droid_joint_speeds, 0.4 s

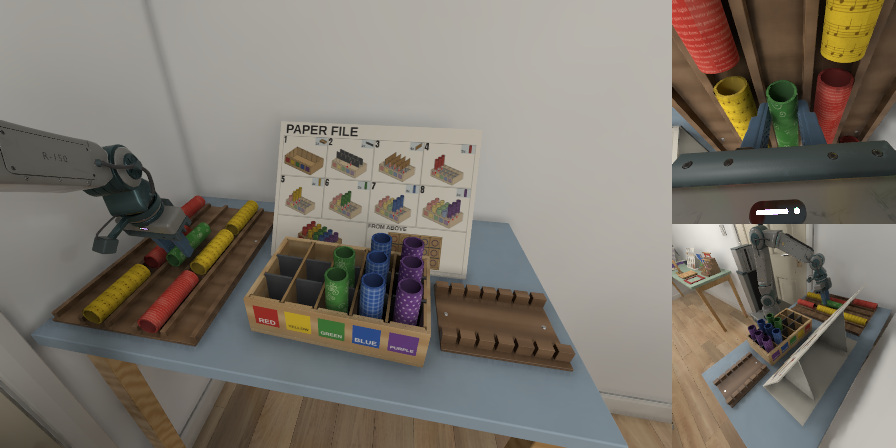R joints -45 1 -22 116 -8 44 20, 483 153 40, 35 4 -94, -12 99 -1, 29. Torso joints 231. Camera 95 -320 427, 80 26 -54, 30 -95 -1

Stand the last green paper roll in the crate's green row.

[0.14, 0.14, -0.05, -0.71, -0.07, 1.12, -0.88, 0.79, 0.000]
